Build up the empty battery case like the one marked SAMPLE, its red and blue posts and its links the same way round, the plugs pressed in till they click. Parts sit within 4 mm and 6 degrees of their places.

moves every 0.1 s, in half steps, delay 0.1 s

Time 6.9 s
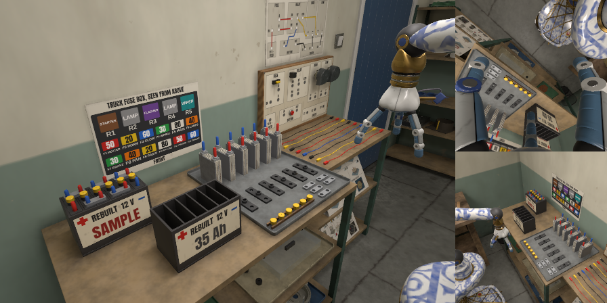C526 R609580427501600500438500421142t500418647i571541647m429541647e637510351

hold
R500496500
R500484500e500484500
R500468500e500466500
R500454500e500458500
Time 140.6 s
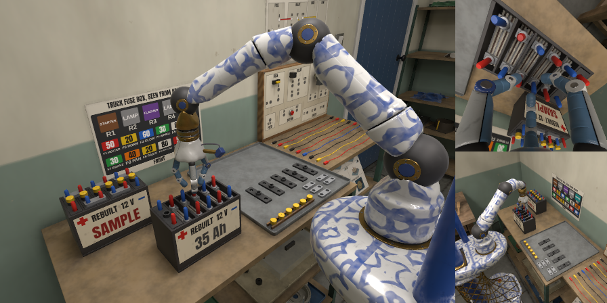C526 R471611429499600501427500432038t500473647i523514647m477513647e547514421

R575498578501502497500
R575500576
R575504576500502500500e552492527
R574512574500504500500e547498529
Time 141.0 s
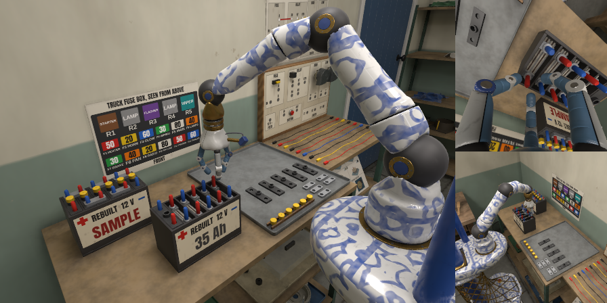C526 R488611446500600500426500433038t500473647i523514647m477513647e559509427

R570530571
R562550564
R555566558
R550576552502502499500
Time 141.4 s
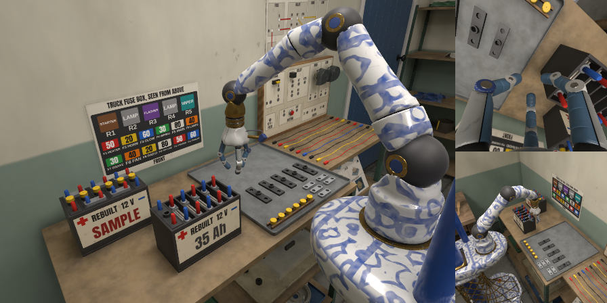C526 R506618463500600500425500434038t500473647i523514647m477513647e567511434

R549582548
R546580547500502500500
R547582549
R547580549
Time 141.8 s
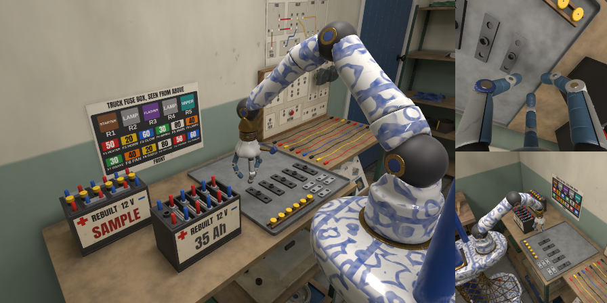C526 R516635474500600500424500435038t500473647i523514647m477513647e569519442

R538564540503502501500
R530548528
R518528516
hold
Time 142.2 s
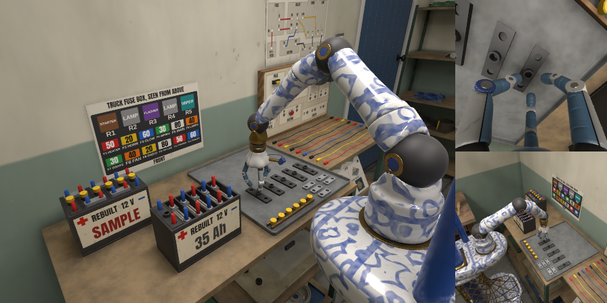C526 R525650483500600500423500436038t500473647i523514647m477513647e571528450

hold
hold
hold
hold
R502516499
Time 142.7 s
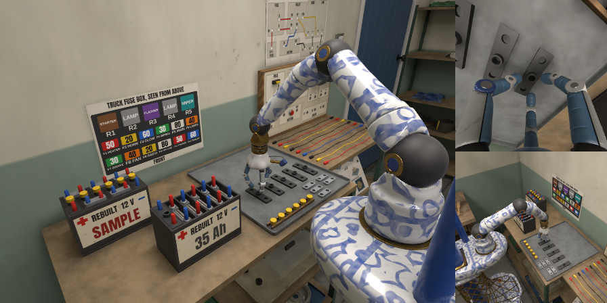C526 R526651483500600501423500436038t500473647i523514647m477513647e571529450

R502530499499500498500
R502534499
R502528499
R500514500
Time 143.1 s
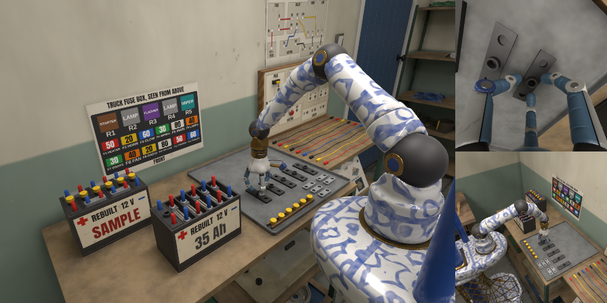C526 R526656483501600500423501436038t500473647i523514647m477513647e569532452

R500506500
Rm500501500
hold
Rt500504499i498499500m502500500
Rt500510499i493496500m507497500
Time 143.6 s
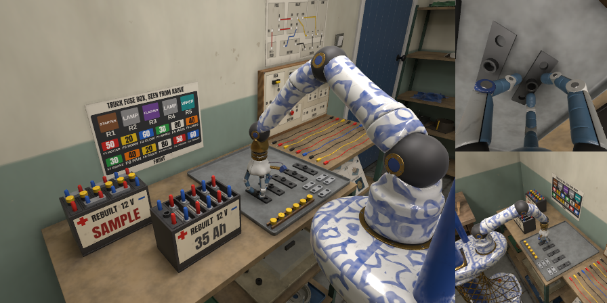C526 R526657483501600500423500436037t500473647i524513646m477513646e569533452

Rt500513499i490495500m510495500
Rt500512500i490495500m510495500
Rt500504500i490495500m509495500
Rt500502498i498499498m502498498
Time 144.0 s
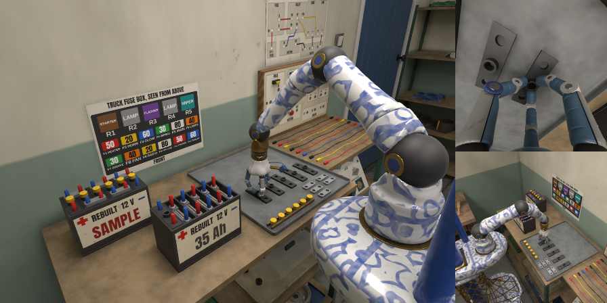C526 R526657483500600500423500436018t500485647i515509646m485509646e569533452

Rt500508495i491495494m509494494
Rt500515491i485491489m516490488
Ri484491490m517490489
Rm516490490
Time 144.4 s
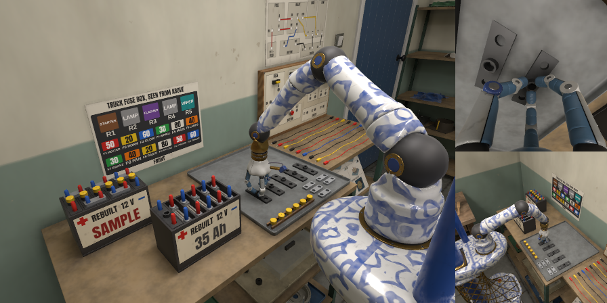C526 R526658483500600500423501436015t500486645i514508645m486508645e569533452

hold
R502498499
R502494499
R499486498
R499478498
R500472500
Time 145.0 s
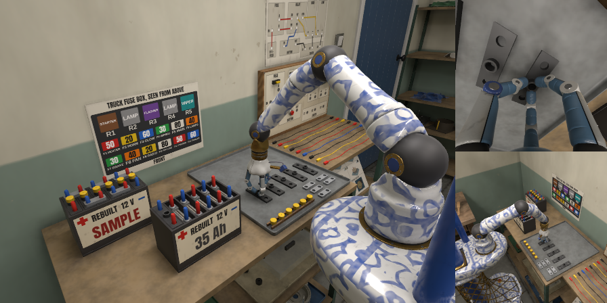C526 R526656483501600500423501436015t500486645i514508645m486508645e569533452

R500466500
R498454496
R492440493
R478428477
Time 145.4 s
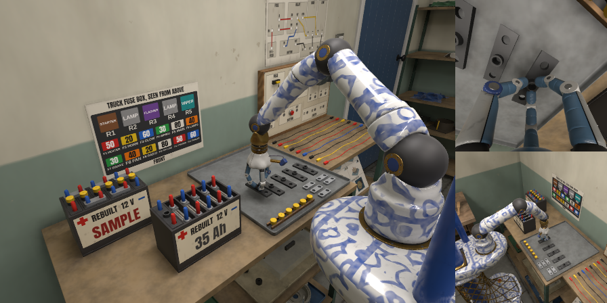C526 R526649483501600500423501436015t500486645i514508645m486508645e571527449

R465422463
R457420454
R453422451501500502500i486491492m515489491
R451426450
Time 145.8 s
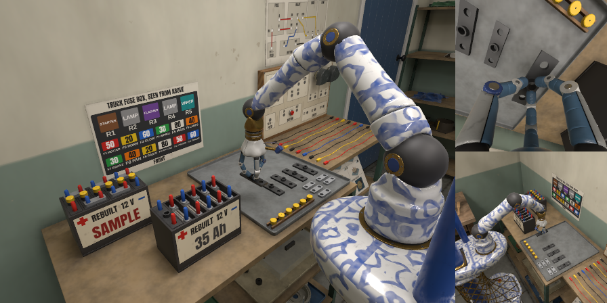C526 R520634477500600501423501436015t500486645i514508645m486508645e571517441

R452428447
R448432445
R445440442e487480471
R440452437
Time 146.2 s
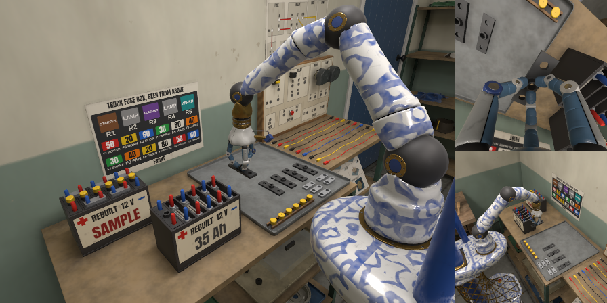C526 R508616465499600502423501436015t500486645i514508645m486508645e568509432

R436466433501500502500
R432482430
R428492425
R428498425501500502500
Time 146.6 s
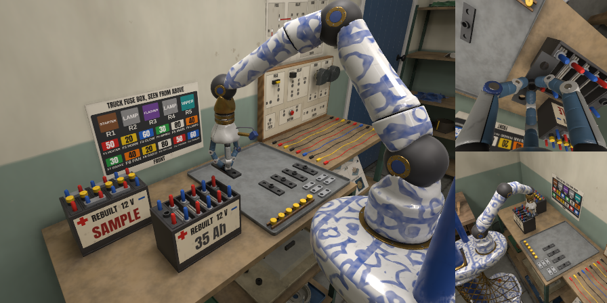C526 R494609450499600502423501436015t500486645i514508645m486508645e562507426

R431504426
R432504428
R430504429501500502500
R431504426
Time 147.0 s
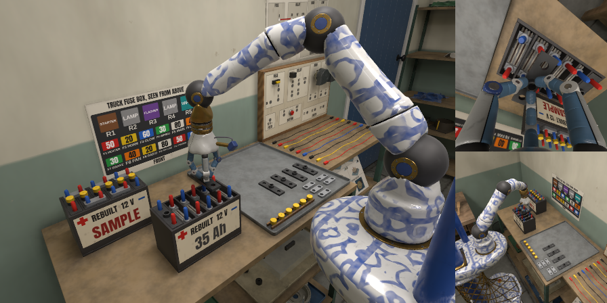C526 R478609434499600503423501436015t500486645i514508645m486508645e551510421

R433504427501500502500
R444504440
R458502456501500502500
R478500477
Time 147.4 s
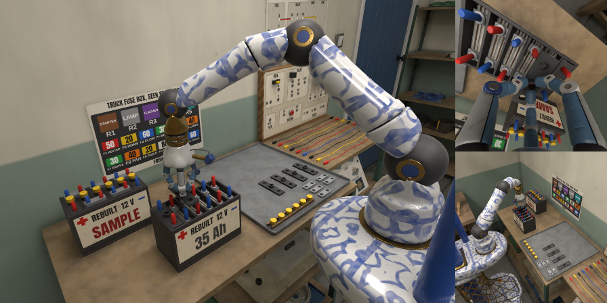C526 R464610419498600504423501436015t500486645i514508645m486508645e540516415

hold
R500500500
hold
hold
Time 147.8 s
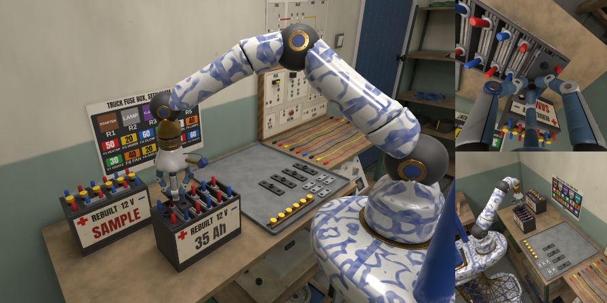C526 R461610416497600504423501436015t500486645i514508645m486508645e538517413

R503498503498500496500
R504498505497500495500
R502504504497498495500i486492492m515488491
R501508502
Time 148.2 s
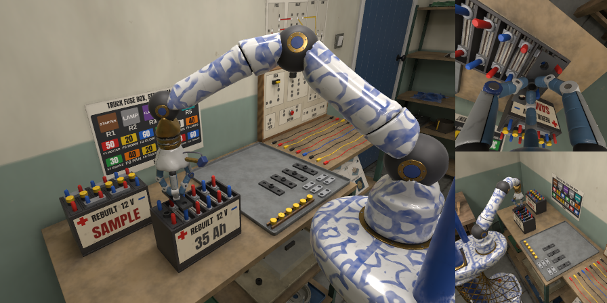C526 R461610417500600503423502436015t500486645i514508645m486508645e537518414

R500510500500500500500
R500512500
R500514500
R502514499
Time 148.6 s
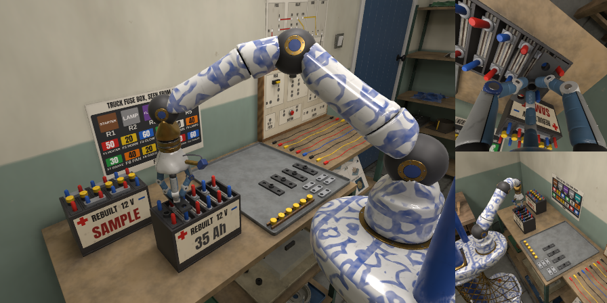C526 R461613417501600503423502436015t500486645i514508645m485507645e536519414

R502508499
hold
hold
R500512500
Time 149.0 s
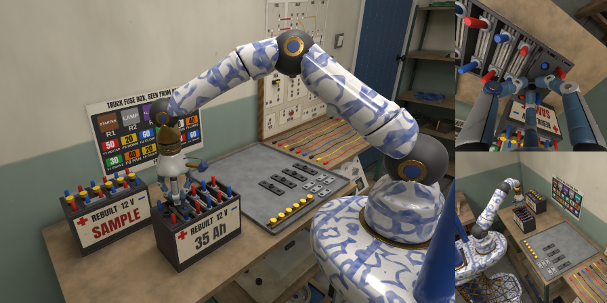C526 R462614417501600503423502436015t500486645i514508645m485507645e536520414

R501526502t499514493i487490492m516489490
R501526502
R500522500
R500518500
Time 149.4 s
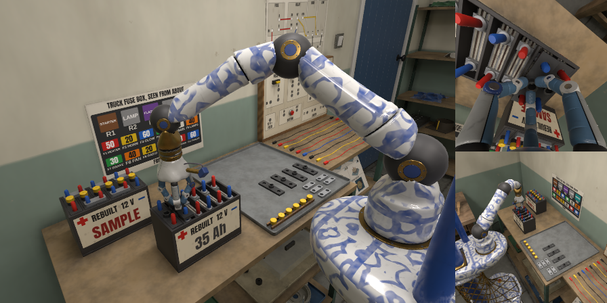C526 R461619417501600503423502436015t500485645i514508645m486507645e535521415

R500514500
R501508502
hold
hold
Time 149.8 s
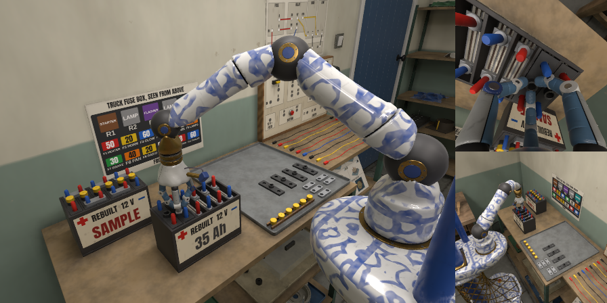C526 R461622417501600503423502436015t500485646i514507645m486507645e534523415

R500500500
Rt499511494i490494494m511492493
Rt500504498i496498498m504497498
Rt500499500i501500500m499500500
Rt500499500i501501500m499501500
Rt500498500i502501500m498501500
Rt500497500i502501500m498501500
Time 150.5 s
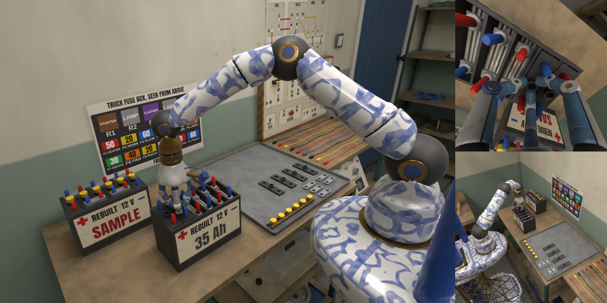C526 R461622417500600503423502436018t500484646i516508645m485508645e534523415

Rt500492500i505503500m495502500
Rt500490501i507504501m493504501
Rt500490501
Rt500497501i505504502m495503502
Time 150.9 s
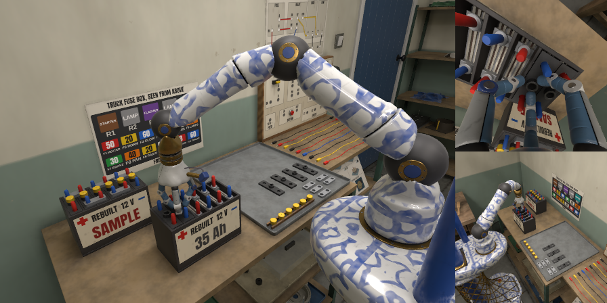C526 R461622417501600503423502436028t500477646i519510645m481510645e534523415

R500498500i504504502m496503501
R500484500t500502500m497503501
R500468500i503503502m498502501
R502454499498500501500i499499500m501499500
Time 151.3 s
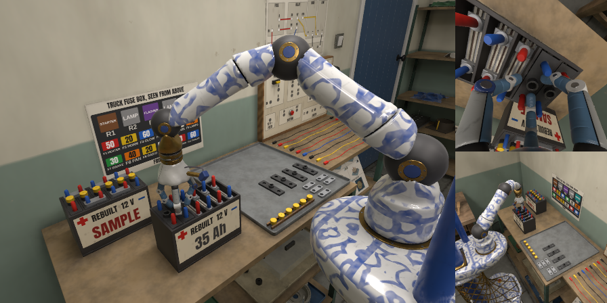C526 R461620417500600503423502436038t500474647i524514647m477514646e534522415

R500454500496500500500i498498500
R500470500496500500500i497498499m502498500
R500490500
hold
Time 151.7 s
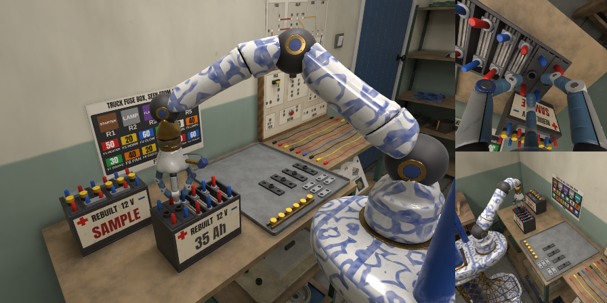C526 R461612417500600501423500436036t500475646i523513647m477513647e537519415

hold
R517498518t500498500i501500500m499501500e516494515
R537494538e532484523
R555494556e545474526
